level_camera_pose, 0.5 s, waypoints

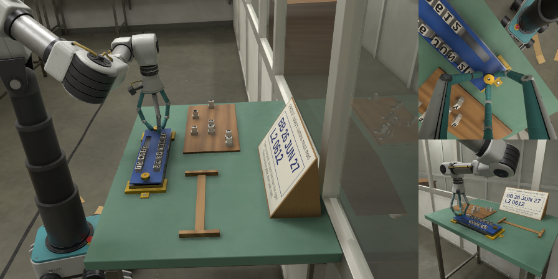R -215 637 1190, 1 100 -1, -30 1 95, 31, tips 0 -22 199, 19 11 199, -19 11 199. Base. Camera 680, -3 50 86, 100 5 0
R446659548501600499470501595031t500500500i500500500m500500500 B500500500

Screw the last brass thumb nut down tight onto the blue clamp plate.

R446659548500600500400500505030t500501500
